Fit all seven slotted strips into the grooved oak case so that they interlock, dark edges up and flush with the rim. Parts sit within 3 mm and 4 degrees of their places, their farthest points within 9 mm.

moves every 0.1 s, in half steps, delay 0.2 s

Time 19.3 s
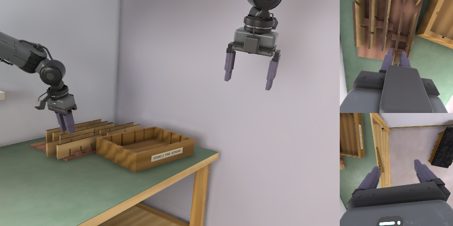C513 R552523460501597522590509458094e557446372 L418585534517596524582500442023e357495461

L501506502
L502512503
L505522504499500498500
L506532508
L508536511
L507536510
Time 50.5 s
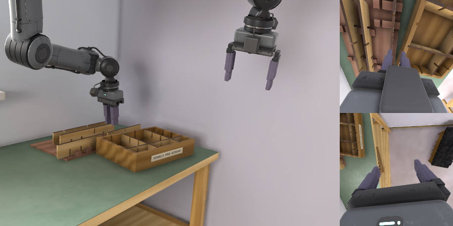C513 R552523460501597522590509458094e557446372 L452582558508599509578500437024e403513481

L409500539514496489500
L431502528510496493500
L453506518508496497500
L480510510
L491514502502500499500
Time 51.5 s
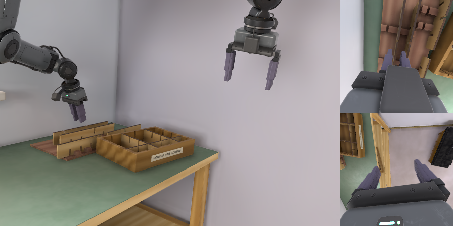C513 R552523460501597522590509458094e557446372 L419585572519595526582499442024e385509479

L502500499
hold
L503500498
hold
hold
hold
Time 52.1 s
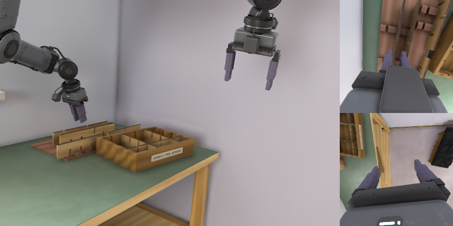C513 R552523460501597522590509458094e557446372 L419585571519595526582500442024e385509479

L500506500
L501514502
L503524508500498500500
L506532511
L507536510
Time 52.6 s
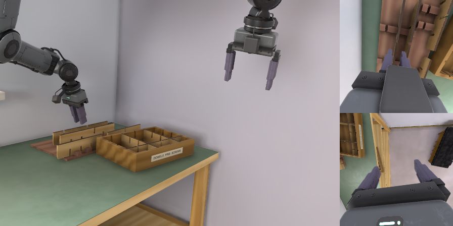C513 R552523460501597522590509458094e557446372 L419587572519595526582500442024e385509479

L506536508
L505526506
L504514505501500502500
L501506502
hold
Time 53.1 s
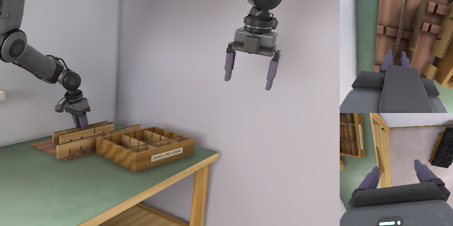C513 R552523460501597522590509458094e557446372 L421595574519595526582500443024e388509483

hold
L500500500
hold
L498500501
L498500501
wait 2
L500500500500500500476
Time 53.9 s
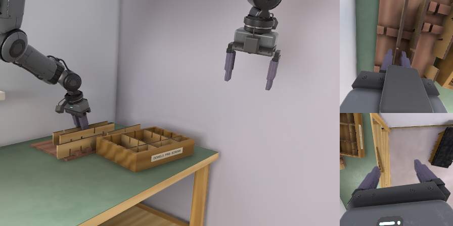C513 R552523460501597522590509458094e557446372 L421596574518595526582500443024e388509484

hold
hold
hold
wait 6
L500490500
L500476500
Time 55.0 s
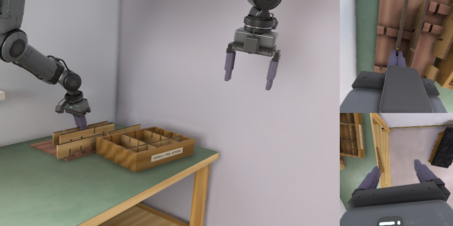C513 R552523460501597522590509458094e557446372 L421596574518595526582500443004e388509484

L500456500
L500440500
L501434502
L504438499
L521458494
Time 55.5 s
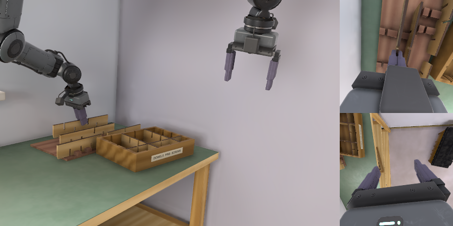C513 R552523460501597522590509458094e557446372 L421589574518595527582500443004e387509481

L542478486499504498500
L575492476499506498500
L599498468500508500500
L615502463500508500500
L618500463500508500500
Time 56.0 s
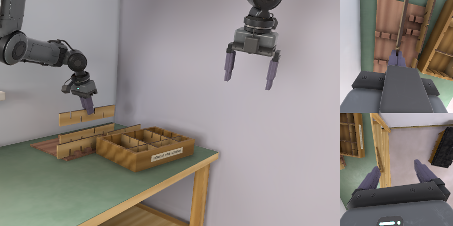C513 R552523460501597522590509458094e557446372 L430577571519595526581500441004e391511479

L621500461500508500500
L618500460500510500500
L609500462502510499500
L596500467502508499500
L569504478
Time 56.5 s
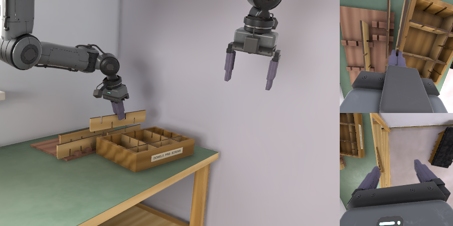C513 R552523460501597522590509458094e557446372 L460577562520595524576500435004e400513478

L539508488499502498500
L514512495
L504512499
L500510500
L500508500
